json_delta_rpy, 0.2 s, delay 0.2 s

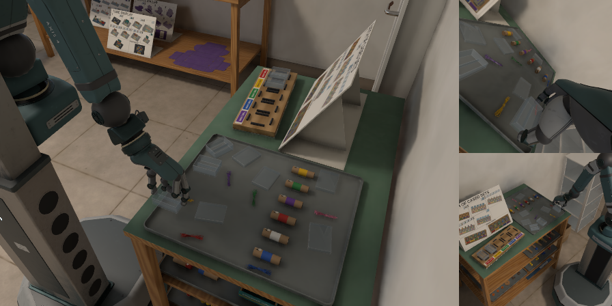R -14 -443 70, -11 0 -99, -4 -100 0, 42, tips 15 7 124, 15 85 126, 6 43 68. Base. Camera -452 -772 694, 68 28 -68, 38 -93 0

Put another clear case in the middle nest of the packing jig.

{"arm": {"position": {"x": 36.9, "y": -5.6, "z": 11.0}, "rotation": {"roll": -0.6, "pitch": -1.6, "yaw": 2.0}, "grip": 0.29}}
